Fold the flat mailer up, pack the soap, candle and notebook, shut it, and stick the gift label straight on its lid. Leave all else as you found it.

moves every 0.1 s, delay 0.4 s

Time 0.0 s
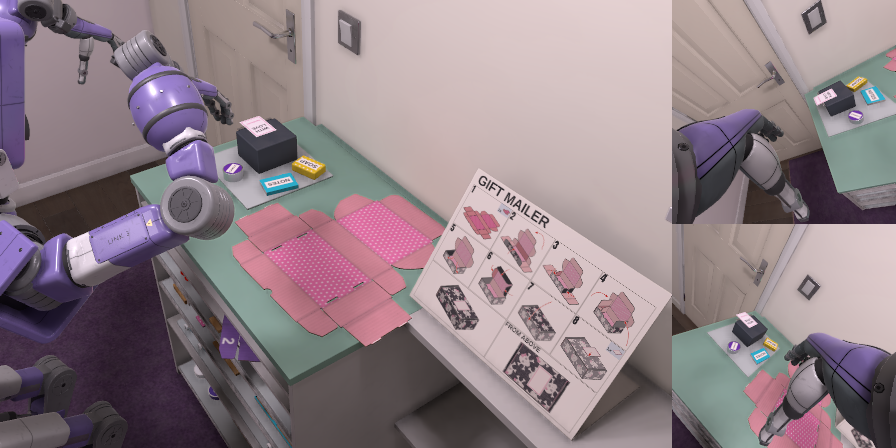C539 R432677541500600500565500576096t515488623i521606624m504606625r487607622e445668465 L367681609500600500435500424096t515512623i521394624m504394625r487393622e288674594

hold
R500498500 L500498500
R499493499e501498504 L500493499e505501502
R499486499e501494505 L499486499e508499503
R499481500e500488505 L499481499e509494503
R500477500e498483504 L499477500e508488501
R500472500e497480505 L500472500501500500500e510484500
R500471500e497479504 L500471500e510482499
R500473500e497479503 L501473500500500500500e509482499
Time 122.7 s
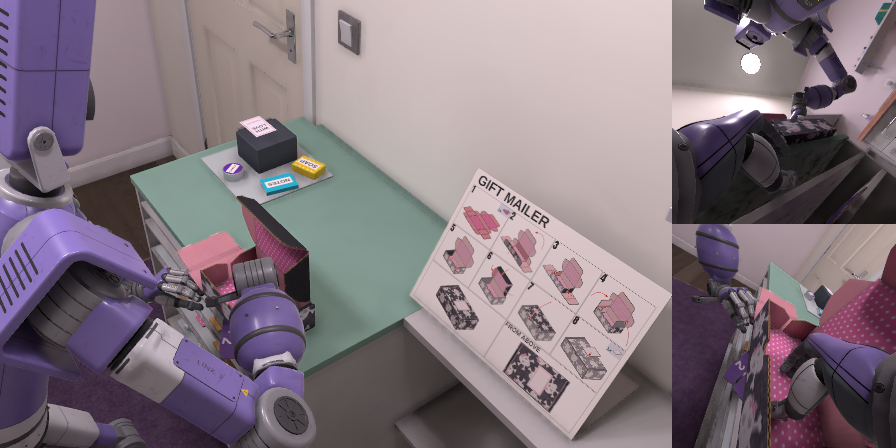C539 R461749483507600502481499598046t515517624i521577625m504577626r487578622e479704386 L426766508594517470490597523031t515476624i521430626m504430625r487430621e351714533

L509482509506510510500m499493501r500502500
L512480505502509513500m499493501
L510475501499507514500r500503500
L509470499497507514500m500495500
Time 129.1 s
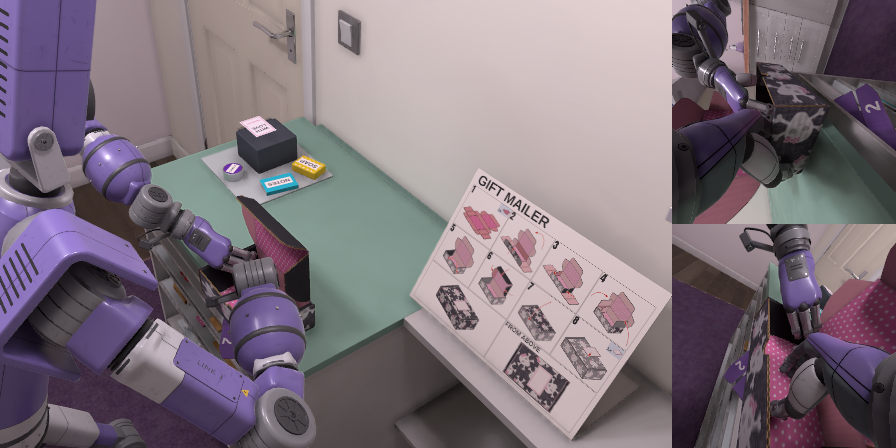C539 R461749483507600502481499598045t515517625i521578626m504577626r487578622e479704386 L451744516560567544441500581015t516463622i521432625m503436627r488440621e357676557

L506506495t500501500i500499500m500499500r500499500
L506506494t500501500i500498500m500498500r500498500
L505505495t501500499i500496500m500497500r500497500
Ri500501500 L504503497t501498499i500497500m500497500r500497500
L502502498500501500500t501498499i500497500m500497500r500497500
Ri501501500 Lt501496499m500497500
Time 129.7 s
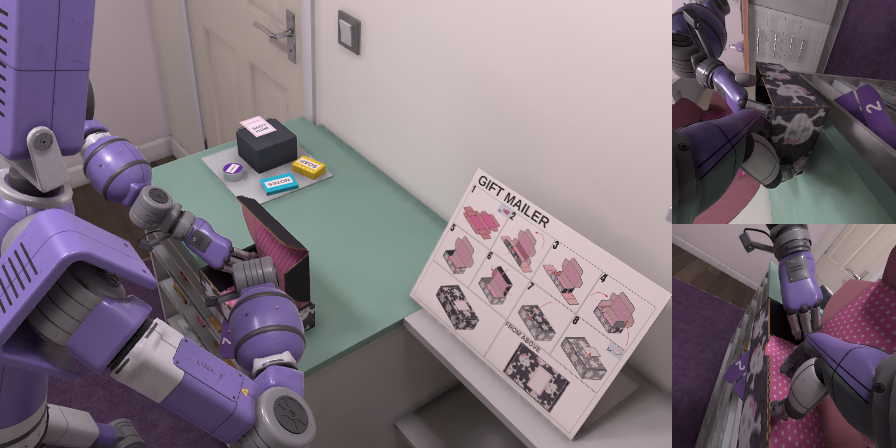C539 R461749483507600502481499598046t514516624i520576625m504577626r487578622e479704386 L452745515560567544440500580019t515468623i521432625m504436627r488440621e359678556

R502513496t502496501 Lm500499500
Lt502494499
Lt502494498
L502500499t502493498
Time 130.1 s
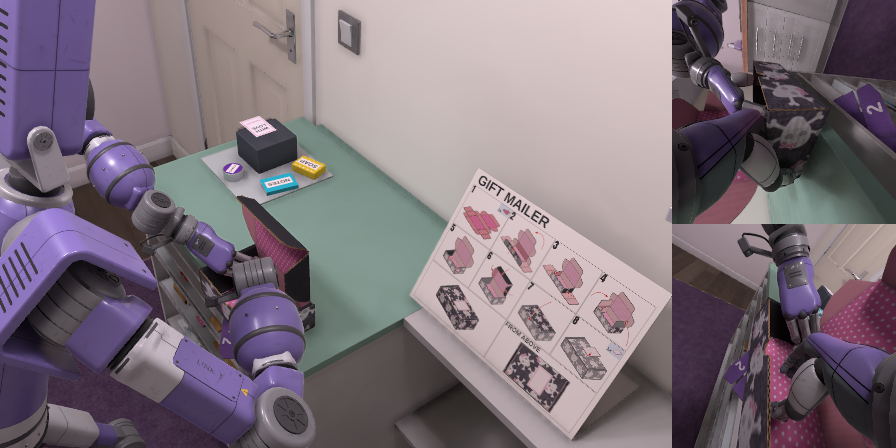C539 R461749483507600502481499598046t515516624i521577625m504577626r487578622e479704386 L453746515560567544441500580028t515471623i521426625m503432627r488436621e360678556

Lt500502501i501500500m501509498r499504500
L501501499t500504501
L500502500t500503501m500503498r500499500
L499502503t501487497i500507499m500502498
L499501504t502477493i499513497m500506497
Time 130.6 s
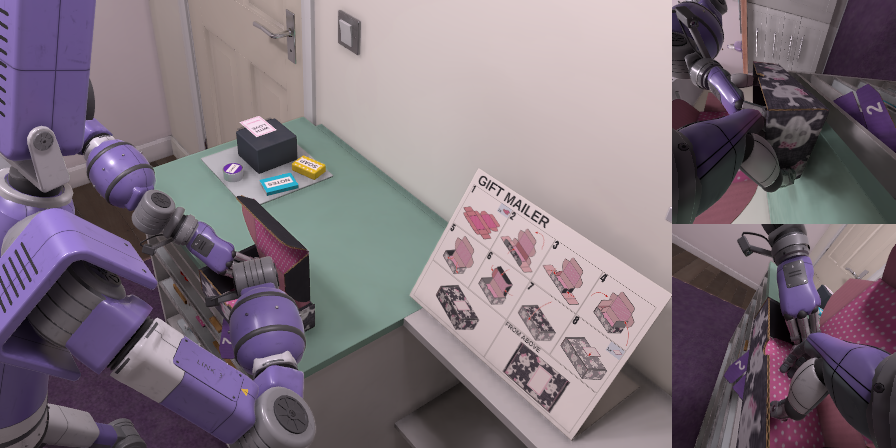C539 R461749483507600502481500598046t515517624i521577625m504577626r487578622e479704386 L453746514560567544441500581028t516472623i521425625m503431627r488436621e360678556

L499500504t501482495i499510498
L499500502t501486495i499507498m500508497
Ri499500501 L499499502t501486495i500506499
L498499503t501483495i500509498m501510497r500502500
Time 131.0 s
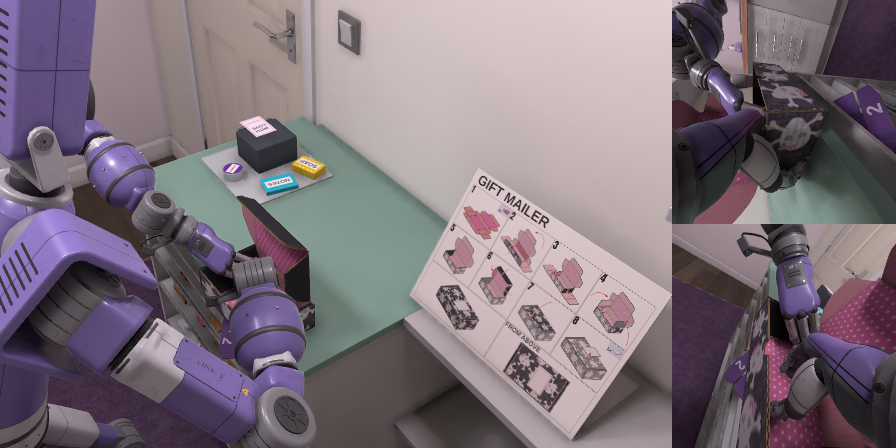C539 R461749483507600502481500598046t515517624i521578625m504577626r487578622e479704386 L452746515560567544441500581025t515471623i521428625m504434625r488436621e359678556

L498498503t502481493i500512497m501511496
L498497503t502479492i500514496m501513495r500502500
L499497503t502478491i500516496m500515494
L499497503t501478491i499517496m501516494r500502500
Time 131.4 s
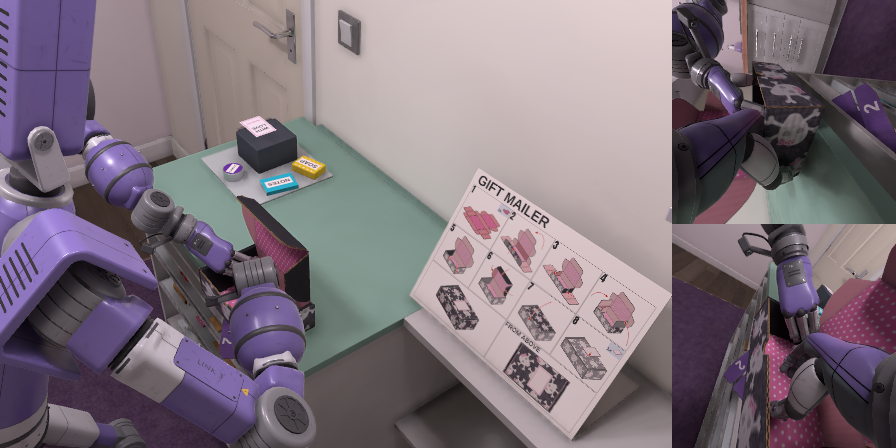C539 R461749483507600502481500598046t515517624i521577625m504577626r487578622e479704386 L452746515560567544441500581018t516466622i521431624m503436625r488435621e358678556

L499497503
L499496504i499517495
L499496504t500479491m500516493
Rt502496500 L499497504
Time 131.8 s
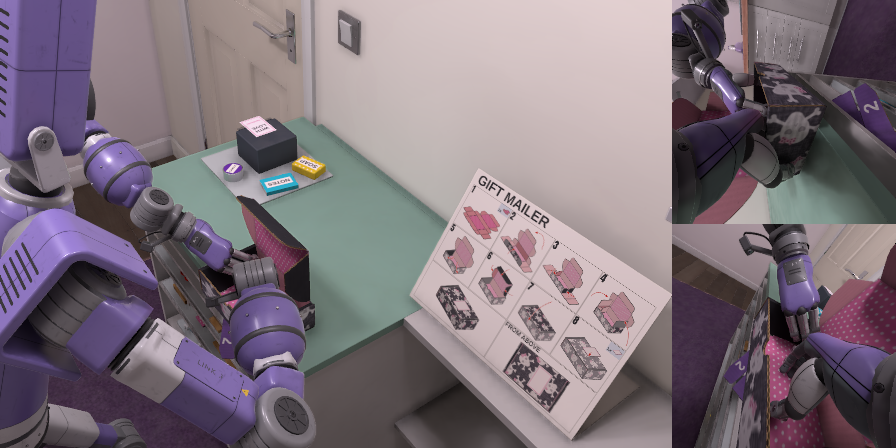C539 R461749483506600502481499598046t515517624i521577626m504577626r487578622e479704386 L451745516560567543441500581016t517464623i521431625m503435626r488437621e357677556

hold
hold
L503502499t499490496i500509498m500508497
L506504495t500500499i500500501m501500500
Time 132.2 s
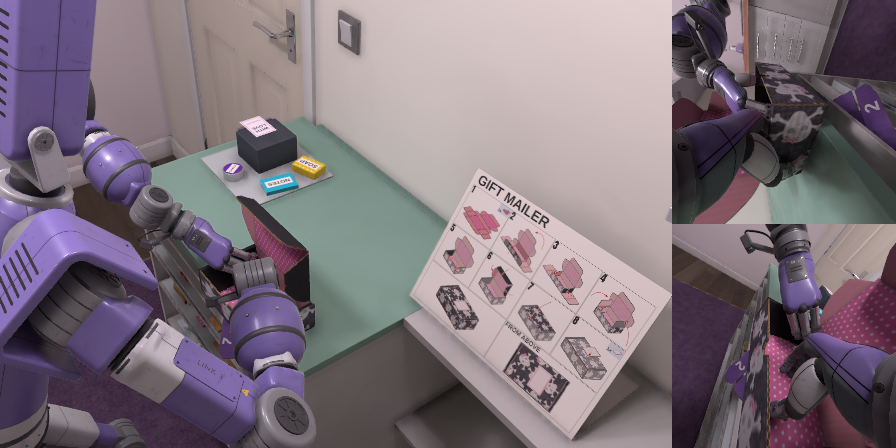C539 R461749483506600502481499598046t515517624i521577626m504577626r487578622e479704386 L451744516560567543442500581015t517463623i521432625m504436626r488439621e357676556

L506505494t500501500i500498500m500498500r500499500
L505505496i500496500m500496501r500498500
Rt502497501 L503503497t501498499i500496499m500496500r500497500
Lt501497499i500497500m500497500r500496500
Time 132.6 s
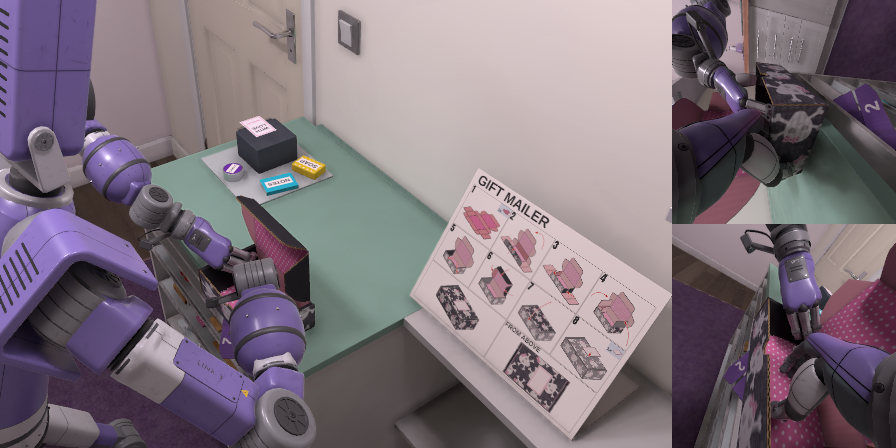C539 R461749483506600503481499598046t515516624i521577625m504577626r487578622e479704386 L452744516560567544441500581015t517465623i521433625m504437625r488439621e358677556

Rt502497501i500501500 Li500498500
Rt502497501 L502501499t502495498
Lt502494498
Lt502493498
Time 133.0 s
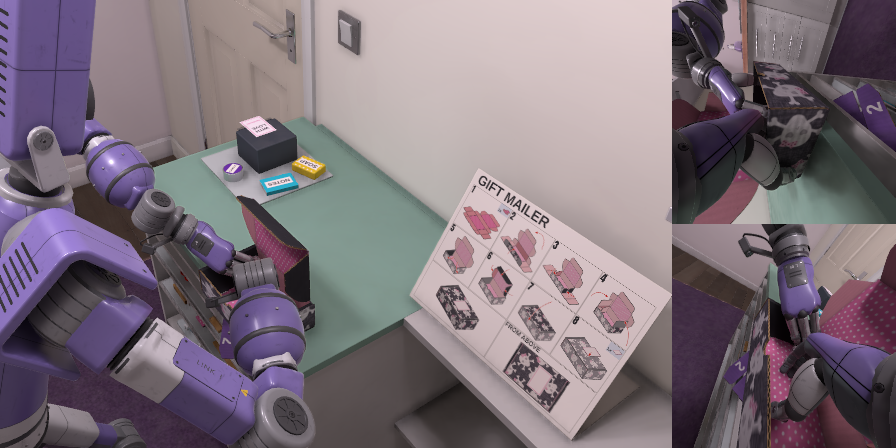C539 R461749483506600503481499598046t515516624i521577625m504577626r487578622e479704386 L453745515560566544441500581026t516471624i521428625m504433626r488437621e359679556

Rt503497501 Lt499501501i500499500m500504499r500502500
Ri500500501 L501501499t499503501m500506499r500504500
L501502500r500504500
L500502502t501489497i500506499m500502499r500499500
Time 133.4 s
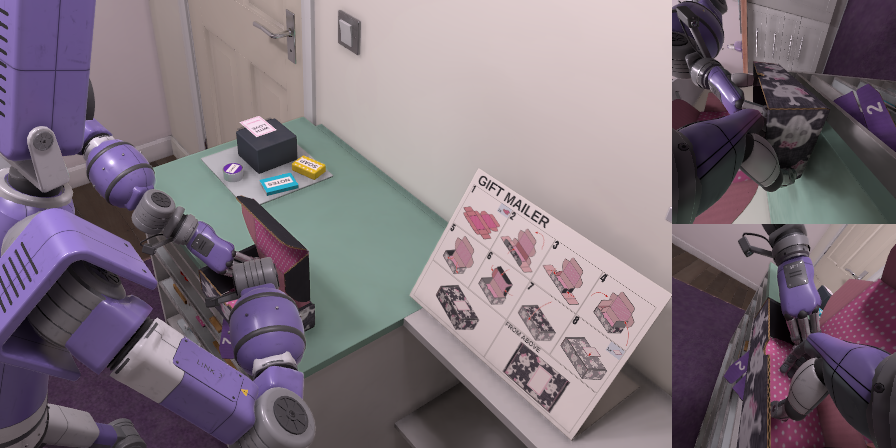C539 R461749483507600502481499598046t515517624i521577625m504577626r487578622e479704386 L453745515560567544441500581028t516471623i521426625m504432626r488434621e359679556

L499502503t502476493i500513498m500503498
L498501504t502479494i500511498
L499500502t502485496i500506499m500504499
L499499501t502485495i500506499m501505499
